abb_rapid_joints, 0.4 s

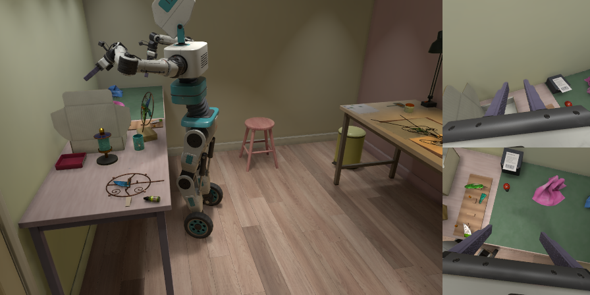R joints 97 68 -78 125 -89 87 -146, 431 -247 1072, 31 14 -94, 41 -91 0, 128. L joints 119 66 -101 127 57 -74 77, 548 284 1168, 81 8 -58, 15 -99 8, 40. Torso joints 397. Base. Camera -531 1921 1579, 17 -88 -43, -98 -18 -2
T_ROB_R: MoveAbsJ [96.7,68.0,-78.0,125.0,-88.6,86.8,-146.3], vmax, fine, tool0;
T_ROB_R: g_MoveTo 128.0;
T_ROB_L: MoveAbsJ [118.7,65.9,-101.5,127.4,57.4,-74.2,77.4], vmax, fine, tool0;
T_ROB_L: g_MoveTo 40.4;
Set_torso [397.0];
Set_base [0.0,0.0,0.0];

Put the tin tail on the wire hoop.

T_ROB_R: MoveAbsJ [96.7,68.0,-78.0,125.0,-88.5,86.7,-146.3], vmax, fine, tool0;
T_ROB_L: MoveAbsJ [111.6,56.0,-101.0,129.1,61.2,-71.8,92.3], vmax, fine, tool0;
Set_base [-0.1,0.0,0.0];
